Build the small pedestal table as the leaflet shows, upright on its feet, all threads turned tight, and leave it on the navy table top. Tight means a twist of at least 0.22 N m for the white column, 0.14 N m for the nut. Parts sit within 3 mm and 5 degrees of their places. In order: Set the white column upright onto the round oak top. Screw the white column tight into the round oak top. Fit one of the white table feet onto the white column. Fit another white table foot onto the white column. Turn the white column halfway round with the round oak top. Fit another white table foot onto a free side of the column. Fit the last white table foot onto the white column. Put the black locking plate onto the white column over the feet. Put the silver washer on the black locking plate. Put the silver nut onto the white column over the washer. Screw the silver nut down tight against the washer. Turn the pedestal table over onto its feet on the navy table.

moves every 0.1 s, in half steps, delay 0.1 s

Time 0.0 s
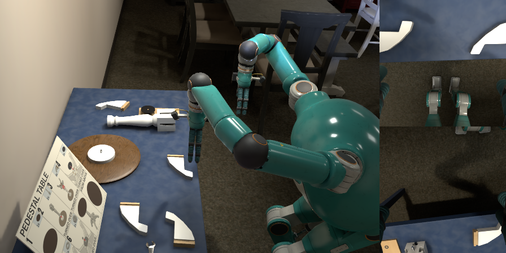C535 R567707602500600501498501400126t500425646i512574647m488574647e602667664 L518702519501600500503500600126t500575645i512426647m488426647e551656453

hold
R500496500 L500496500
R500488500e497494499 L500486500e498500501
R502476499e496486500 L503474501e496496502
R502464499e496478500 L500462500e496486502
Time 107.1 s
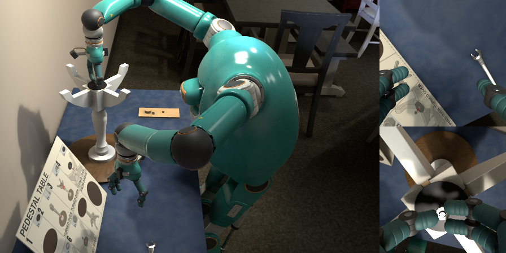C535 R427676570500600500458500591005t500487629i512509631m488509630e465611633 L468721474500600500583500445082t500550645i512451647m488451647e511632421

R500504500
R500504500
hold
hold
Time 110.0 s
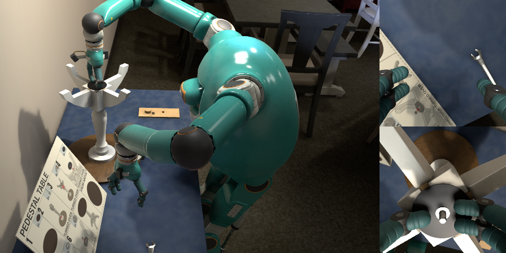C535 R427679570500600500458500591024t500479630i512520630m488520631e465612633 L467721474500600500583500445082t500550645i512451647m488451647e511632421

R501434502492510493500
R500424504478526484500e515480520
R497440511466540477500e515494537
R494476514456552471500
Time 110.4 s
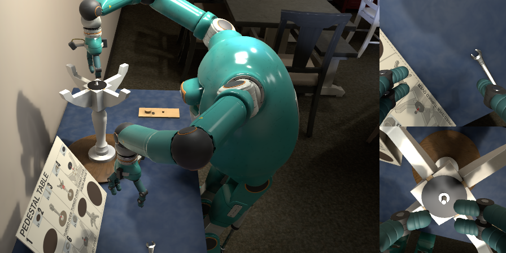C535 R427666570505600492467509594024t500479630i512520630m488520631e467608635 L467721474500600500583500445082t500550645i512451647m488451647e511632421

R490502516450558467500
R484506517449560470500
R479502520449562475500
R474502524449564479500
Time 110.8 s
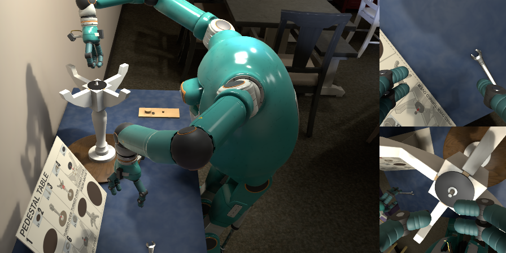C535 R425663572515587454513545588024t500479630i512520630m488520631e471616650 L467722474500600500583500445082t500550645i512451647m488451647e511632421

R474506533449564479500
R478512545451562474500e558536578
R483520558453560466500
R491530570457556457500
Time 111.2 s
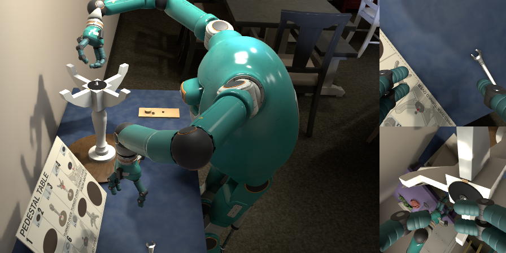C535 R419664581494558419563565542024t500479630i512520630m488520631e485627671 L467721474500600500583500445082t500550645i512451647m488451647e511632421

R499538577458552449500
R501546580460548444500
R503558580462546443500
R504574579467550445500
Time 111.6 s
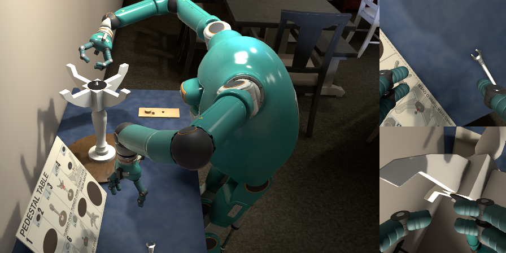C535 R418671595480539410590544499024t500479630i512520630m488520631e494632680 L467721474500600500583500445082t500550645i512451647m488451647e511632421

R512590572479554450500
R522604561494554458500
R533608551509552466500
R544608542521552471500
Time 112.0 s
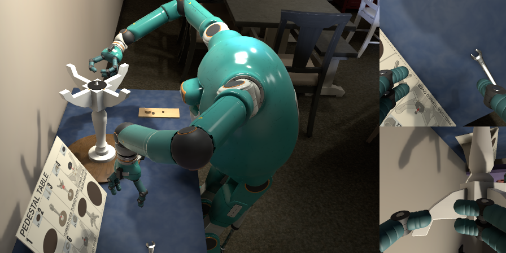C535 R420690611458536417590505457024t500479630i512520630m488520631e506636686 L467721474500600500583500445082t500550645i512451647m488451647e511632421

R556600543529552474500
R567592551536552477500
R571578560537554476500e525482505
R574566570535556473500e522490504
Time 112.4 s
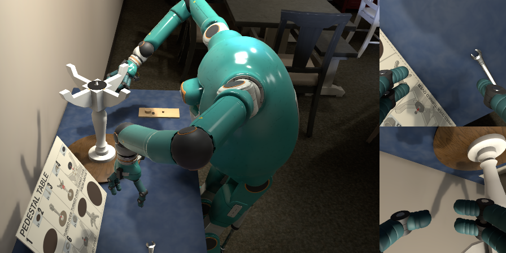C535 R432713622440560447567501426024t500479630i512520630m488520631e514632689 L467721474500600500583500445082t500550645i512451647m488451647e511632421

R576562578531556468500e514490502
R575558581524556463500
R572554575514558457500
R570552567503560453500
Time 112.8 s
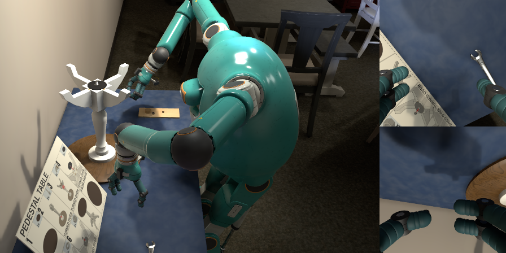C535 R449727640444582489531509405024t500479630i512520630m488520631e517631690 L468722474500600500583500445082t500550645i512451647m488451647e511632421

R567552556495564451500
R562548542488566450500
R555554533483562453500
R547570525483556459500
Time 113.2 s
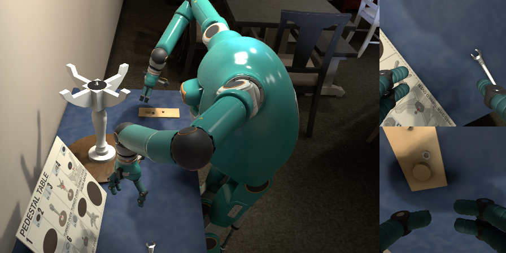C535 R465739652477597506486502401024t500479630i512520630m488520631e516632689 L467721474500600500583500445082t500550645i512451647m488451647e511632421

R534574518489540470500
R515566508494520485500
R505546502
R502520499
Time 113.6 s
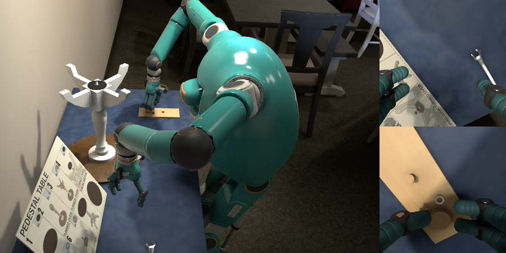C535 R473754656500600500457500410024t500479630i512520630m488520631e510640688 L467721474500600500583500445082t500550645i512451647m488451647e511632421

hold
hold
R499504503500484500500
R500510504500470500500
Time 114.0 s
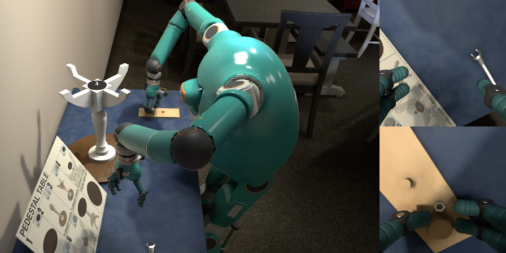C535 R474756656500600500458500409024t500479630i512520630m488520631e509642688 L467721474500600500583500445082t500550645i512451647m488451647e511632421

R500514504501460502500
R500516504501456502500e491502496
R500518504500466500500
R499520503500480500500
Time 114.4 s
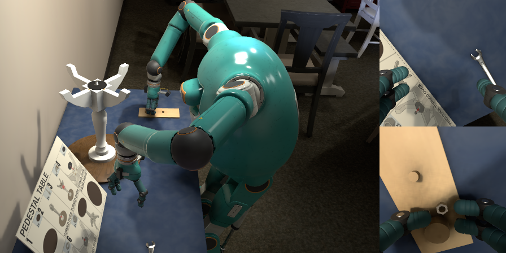C535 R474759657500600500483500401024t500479630i512520630m488520631e508642688 L468721474500600500583500445082t500550645i512451647m488451647e511632421

R503520501
R500510500500498500500
R500504500
hold
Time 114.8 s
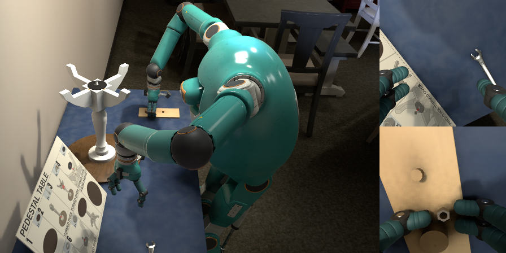C535 R474763658500600500493500400023t500479630i512520630m488520630e506645687 L468721474500600500583500445082t500550645i512451647m488451647e511631421

hold
Rt500505500i500495500m500495500
hold
Rm500495500
Rt500503500i500495500m500495500
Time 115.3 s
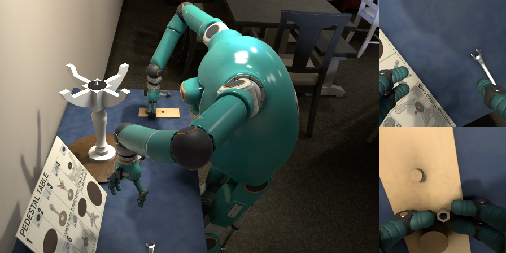C535 R474763658500600500493500400016t500483629i512516630m488516630e506645687 L468722474500600500583500445082t500550645i512451647m488451647e511631421

Rt500503500i500495500m500495500
Rt500503500m500495500
Rt500503500i500495500m500495500
Rt500504500i500495500m500495500
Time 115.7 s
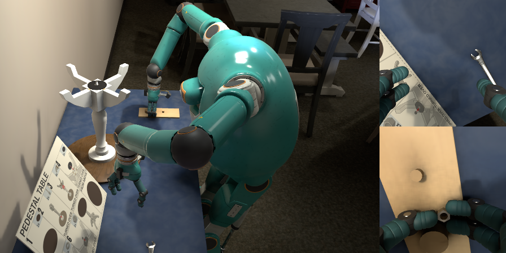C535 R474763658500600500492500400007t500486629i512511630m488510630e506645687 L467721474500600500583500445082t500550645i512451647m488451647e511631421

Rt500504500m500495500
Rt500499500i500495500m500496500
Rt500501499i500499499m500499499
Rt500503498i500498498m500498498
